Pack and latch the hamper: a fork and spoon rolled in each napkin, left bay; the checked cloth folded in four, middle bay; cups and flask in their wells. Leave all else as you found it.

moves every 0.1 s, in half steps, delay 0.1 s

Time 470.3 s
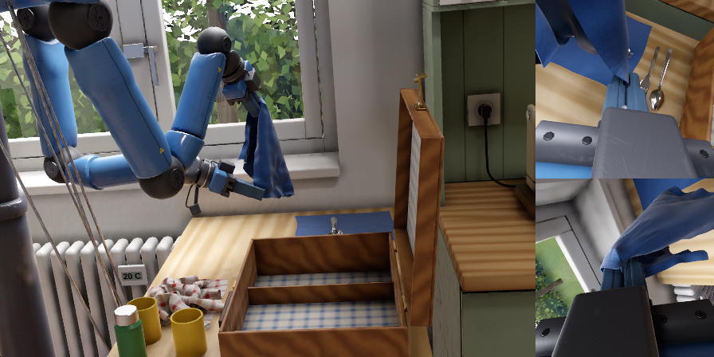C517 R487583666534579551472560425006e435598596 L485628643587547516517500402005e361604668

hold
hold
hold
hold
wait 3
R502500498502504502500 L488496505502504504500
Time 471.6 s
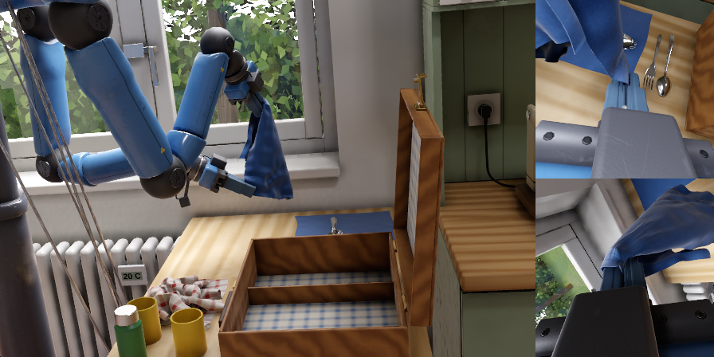C517 R489583665535579550462561430006e435598596 L478626647585552510507507401005e354604670

R514504495507518507500 L462484525515520513500
R512506495507518509500 L466484527515518513500
R512508495507516509500 L474482526517518513500
R512508495507516509500 L480482528519518512500
R510508495507516509500 L488482529519516512500
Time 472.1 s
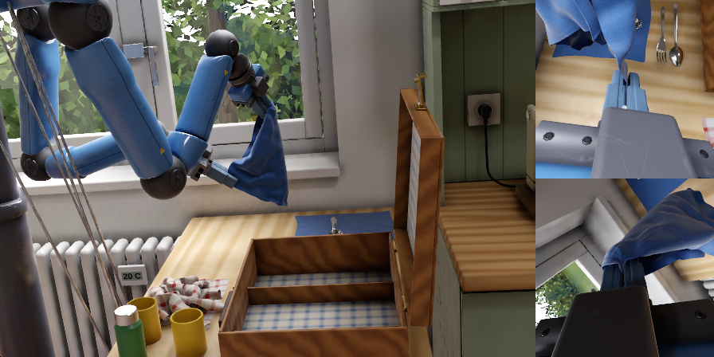C517 R493585664537579549446561442006e436598595 L468622654579561503487521403005e345602670

R507508493507516507500 L493482533519516512500
R505508490505514508500 L495480535521516510500
R505510488505514510500 L495480537521514510500
R505512486505514510500 L495480539521514510500
R505512484505514508500 L497480540521516510500
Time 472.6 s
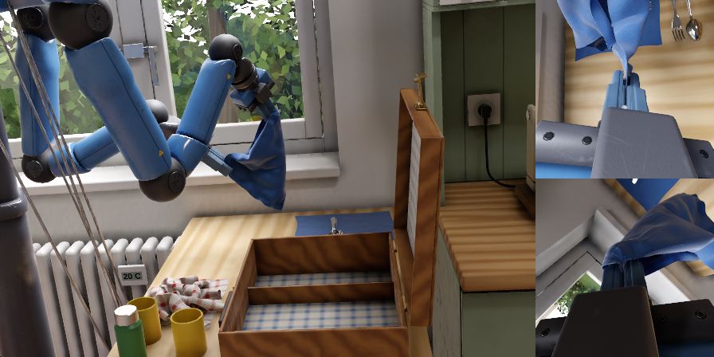C517 R495588662537579548434559454006e435599593 L465617663572569503469536412005e348603667

R505512484507514507500 L499480540521516510500
R503512484507512507500 L499482538519516512500
R502514482505512508500 L499482534519516512500
R502514480505512508500 L501482532519516510500
R499512482505512508500 L501484530519518510500
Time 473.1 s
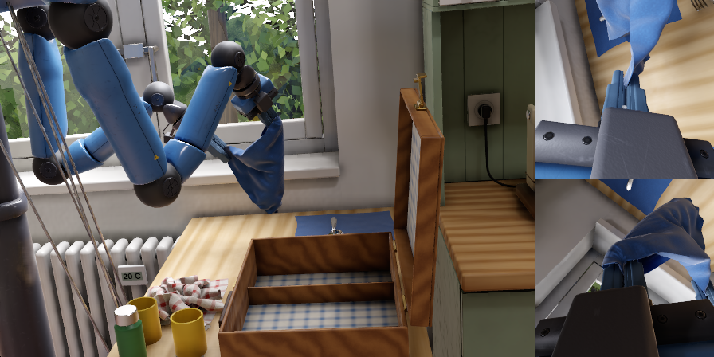C517 R496591657537580548424556466006e433600589 L465611673566575506452548426005e356604665

R497512482505514508500 L502484526517518511500
R496512480507512507500 L508484523515518513500
R496512478507512507500 L514484521515520513500
R494512478507512507500 L522484518515520513500
R492512477507510507500 L528486518515520513500
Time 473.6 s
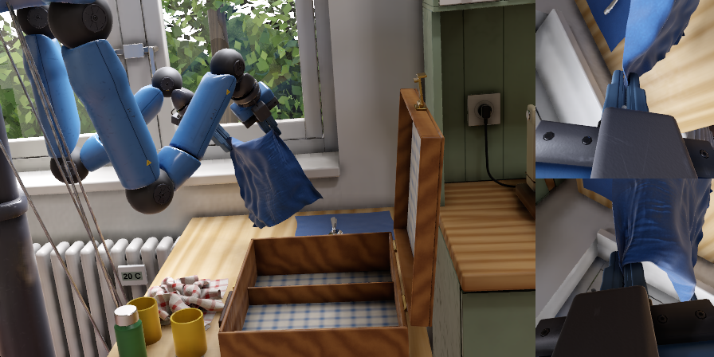C517 R495595652537580548417551478006e430602584 L467607681558581507435552445005e367604666

R490512475507510509500 L533488515515520513500
R488512477507510509500 L537486513515520511500
R488512475507512509500 L537486509515520511500
R486512475509512511500 L537488507513520511500
R484512475509512511500 L537490505513522511500
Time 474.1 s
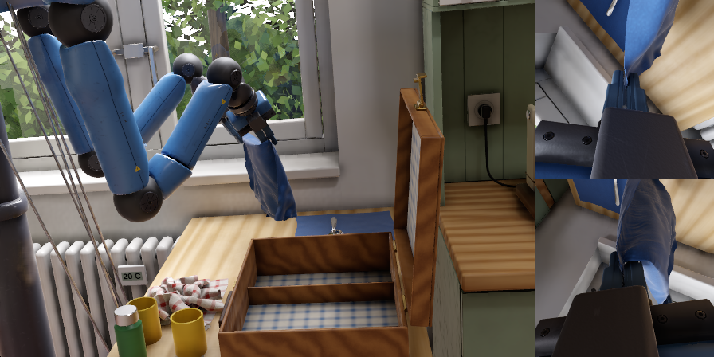C517 R492598645535579550411545490006e424604578 L476604684550586509420550466005e384602669

R482512473509512513500 L536492501513522511500
R478512474509512515500 L540492499513522511500
R476512474509510517500 L540494499511522509500
R480510480507508513500 L532494499509516507500
R487506485505506510500 L522496500506510505500
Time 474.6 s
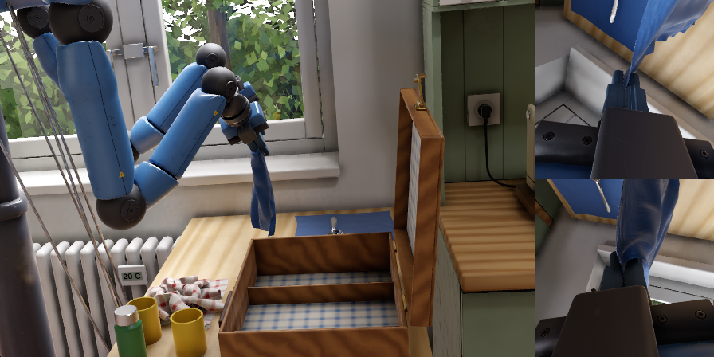C517 R487602638530579554406533504006e417604571 L487602685543590509411544490006e399598670

R491502493 L510498503
L502498504
L498498504500500498500
hold
hold
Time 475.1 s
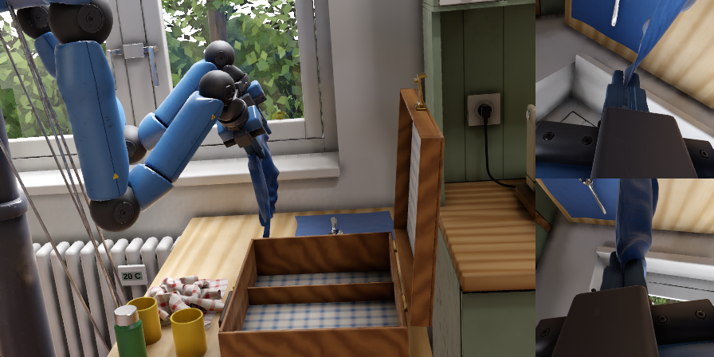C517 R485602637529578555405529508006e415604570 L490601684541591509409542496006e402596670

hold
hold
hold
hold
hold
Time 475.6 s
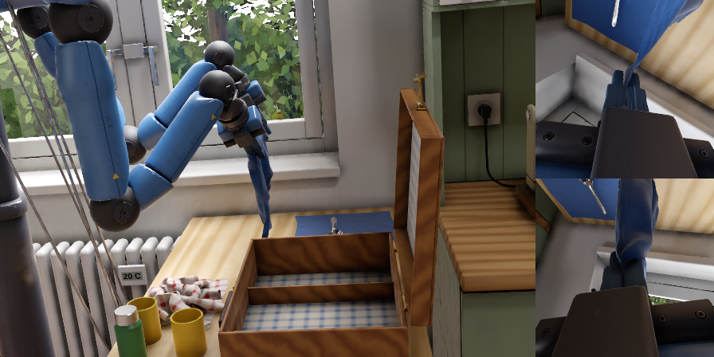C517 R485602637528578555405529508006e415604570 L490601684541591509409542496006e402596670

hold
hold
hold
hold
hold
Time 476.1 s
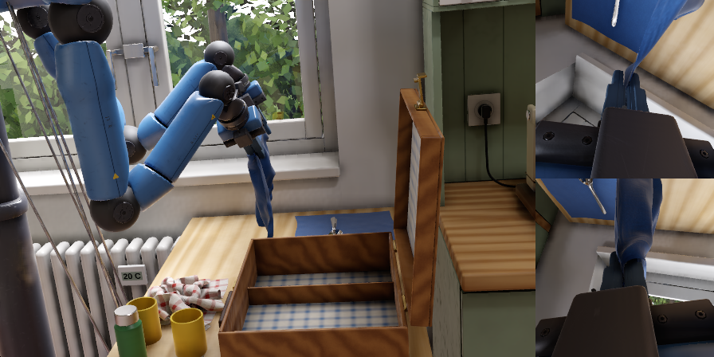C517 R485602637529578555405529508006e415604570 L490601684541591509409542496006e402596670

hold
hold
hold
hold
hold
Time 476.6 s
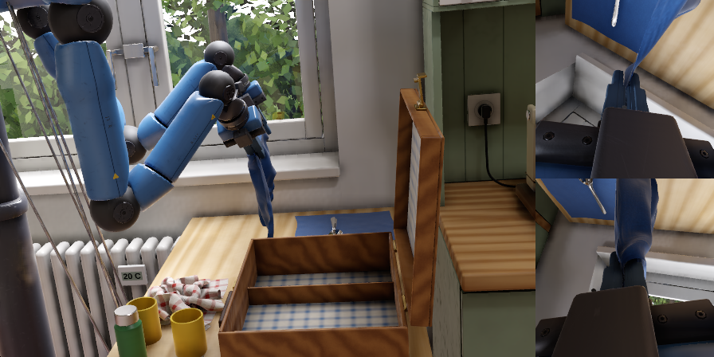C517 R485602637529578555405529508006e415604570 L490601684541591509409542496006e402596670

hold
hold
hold
hold
hold
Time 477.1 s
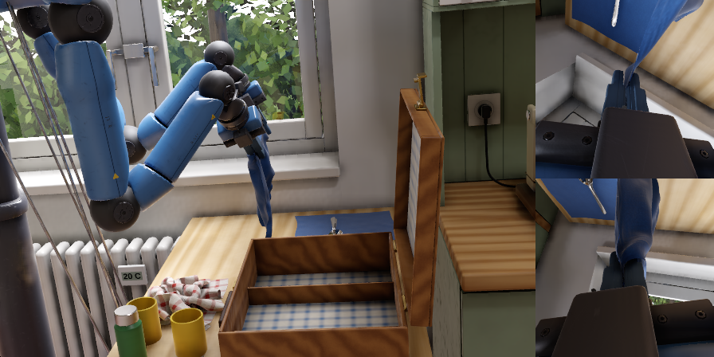C517 R485602637529578555405529508006e415604570 L490601684541591509409542496006e402596670

hold
hold
hold
hold
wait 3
R502512498 L502508506502498502500
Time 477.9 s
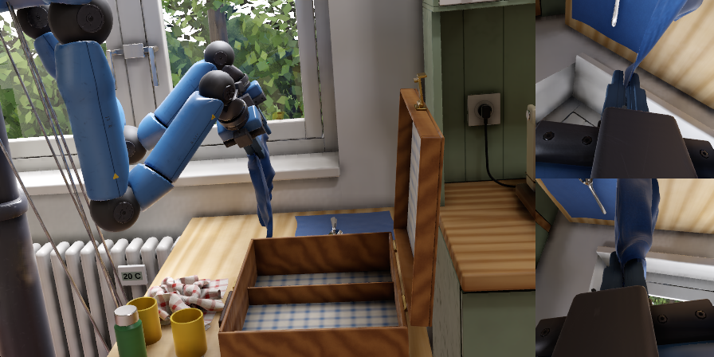C517 R485602637529578555405529508006e415604570 L490601684541591509409542496006e402596670

R504524500498500502500 L505520508504500506500
R502538504496498504500 L503532508505500508500
R500548506497498506500 L501540510505500510500
R493552507499498506500 L493544511505502512500
R483550507500500506500 L483544511505502510500
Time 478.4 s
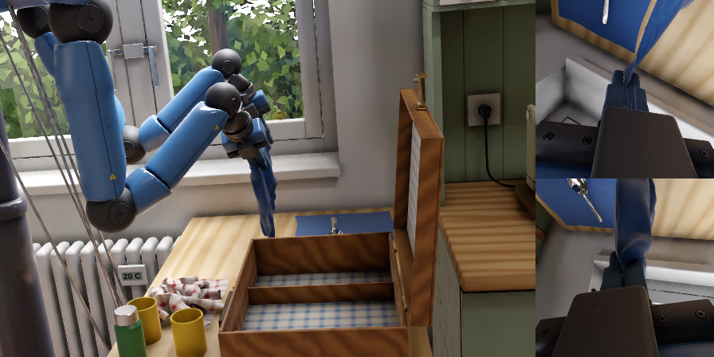C517 R486611638525580555404526507006e413604569 L490609685535593512406535499006e402596670

R472544506499500506500 L471542510505500510500
R464538505498498504500 L463538511503500508500
R460536505498498504500 L459536511503500508500
R456536508500500506500 L459534511503500508500
R456536506500500506500 L459534511503500508500
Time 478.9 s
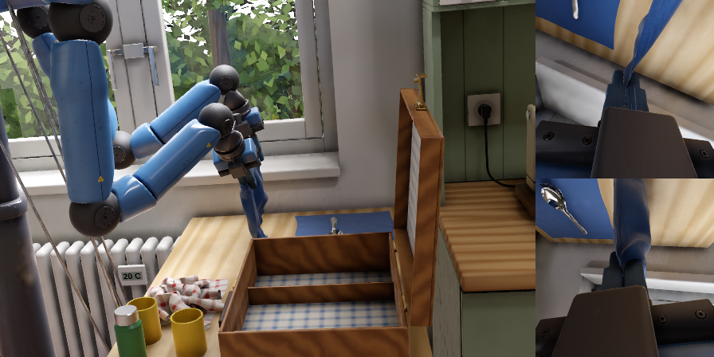C517 R477622641522581555402521508006e406604564 L482620687527595514404527502006e396599670

R458534505498498504500 L459534511502500506500
R460536505498498504500 L459534511502500506500
R460538505500500506500 L461536509503500508500
R460538505500500506500 L461536509503500508500
R460538505499498506500 L461536511503500508500
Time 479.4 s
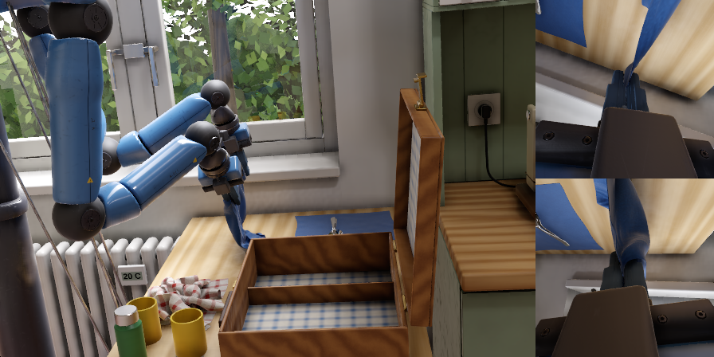C517 R466632643518581556402516508006e401603557 L471629690520597516402520504006e387602669

R460538505499498506500 L461538511503500508500
R460538505500500506500 L461538509503500508500
R458538503500500506500 L459536509503500508500
R458538503499500506500 L459534509505500508500
R460538505498500504500 L459534509505502508500
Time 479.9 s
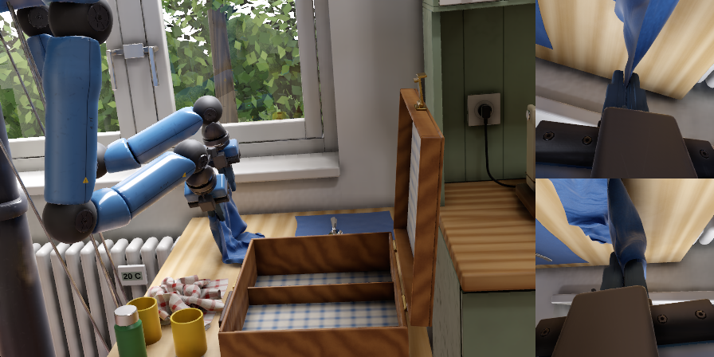C517 R456642645514582556401510509006e398601551 L461639692513597518401512505006e378604668

R458538503500500504500 L459536509503502508500
R458536503500500504500 L459536509502500506500
R458536503498498504500 L458536507502500506500
R456536504498498504500 L458534507502502506500
R456534504500500504500 L458534507502502506500
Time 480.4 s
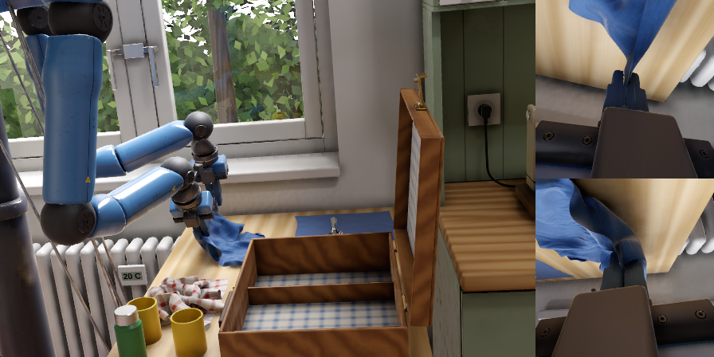C517 R445652647511582556401507510006e399600545 L450649694507598521400505508006e369604666

R458534503500500504500 L456534508502502506500
R458532503500500504500 L456532508502502506500
R466524503 L468524507
R478516500 L478516504502500502500
R490508499 L488508503
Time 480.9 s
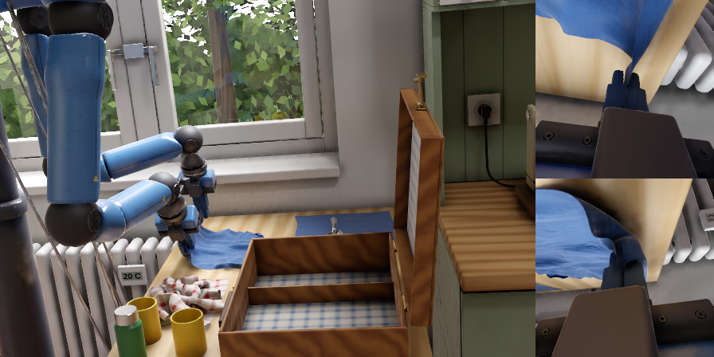C517 R435659648509582557401504511006e403599541 L440657695503597522401501510006e361604665

R496504498
hold
hold
R496504498498498500500 L496504502
R492508501496498500500 L494508502
R490512503 L492514503
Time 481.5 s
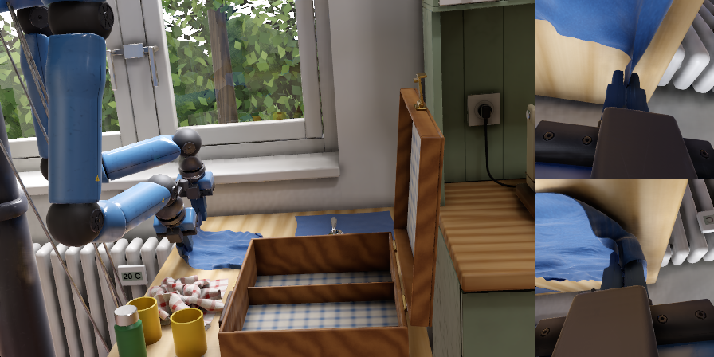C517 R434660648509582556401503511006e404599540 L439659695502597523401500510006e360604664

R488514503496500500500 L490518501
R488514501496500500500 L488520501
R488514503496498500500 L488520501498500500500
R490510503 L490516501
R494506500 L492510503
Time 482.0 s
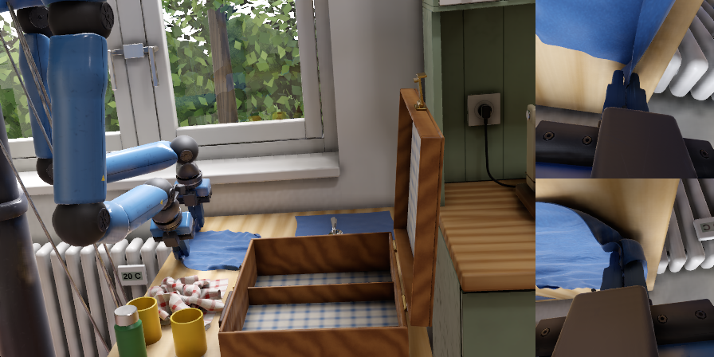C517 R432664649509584554401504510006e406600542 L436664696502598522401500510006e357604664

R496504500498500500500
hold
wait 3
R500500500500500500514 L500500500500500500516
hold
hold
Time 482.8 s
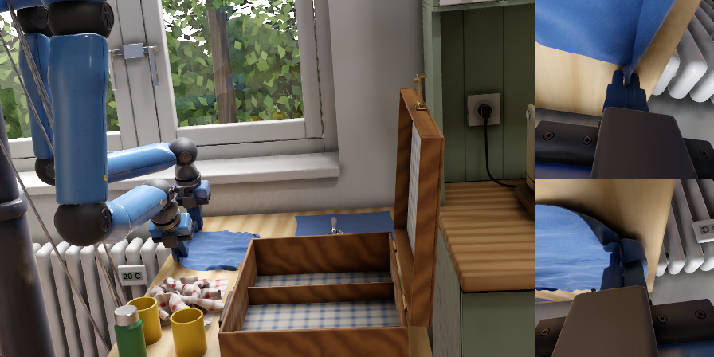C517 R431664650509584553401504510006e407600542 L436664696502598522401500510006e357604663

hold
hold
hold
hold
hold
R500498494498498500500 L500500502
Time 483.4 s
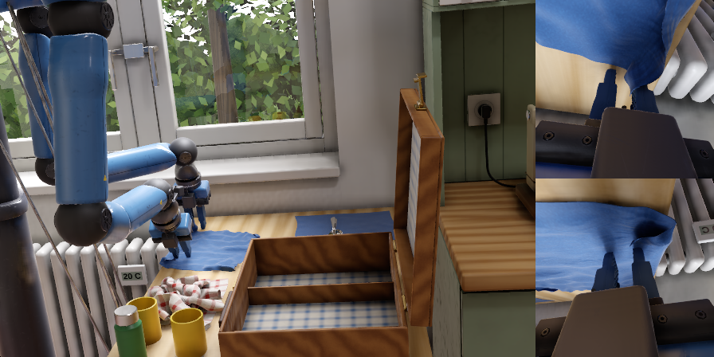C517 R431664649508584553401504510020e407600542 L436665696502598522401500510022e357604664

R497500482494498500500 L500500506
R494500470488496499500 L499500508
R493500458484494499500 L497500510502500500500
R492500451482492500500 L497496510
R492502447480490500500 L497490508500498500500
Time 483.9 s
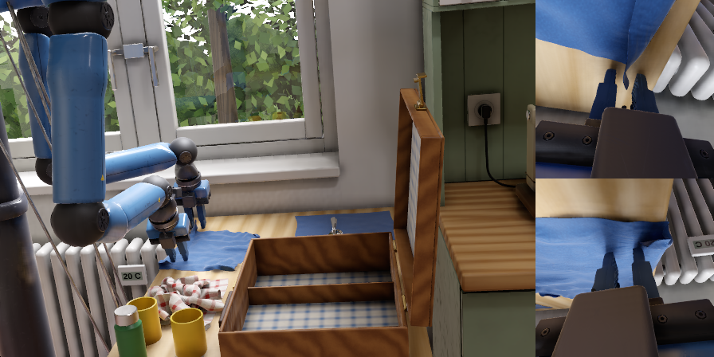C517 R430664642507589545400504506020e406599540 L435665698502597523401500510022e357604663

R492500451480486500500 L498486504500496500500
R494500456480482500500 L500482502500494498500
R497496466480478498500 L500478502500492498500
R502492478482476496500 L500476502498492498500
R507486487486474495500 L504474500498492498500
